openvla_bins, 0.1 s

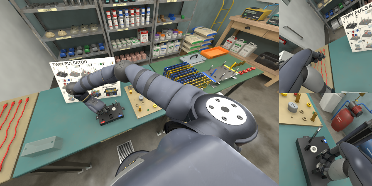R -239 119 626, 4 61 79, 90 31 -29, 4, tips 15 37 124, 24 57 125, 7 55 126, -10 42 58, -22 41 52. L -534 34 305, 0 63 78, 63 61 -49, 96, tips 15 12 123, 21 -106 124, 4 -106 125, -13 -107 122, -28 -104 102. Base. Head -39 51. Camera 606, 0 -63 -78

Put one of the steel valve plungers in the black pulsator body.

128 128 128 128 128 128 3 127 126 129 128 130 130 128 129 129 128 128 128 128 128 128 128 128 128 128 128 128 255 128 128 128 128 128 128 128 128 128 128 128 128 128 128 128 128 128 128 128 128
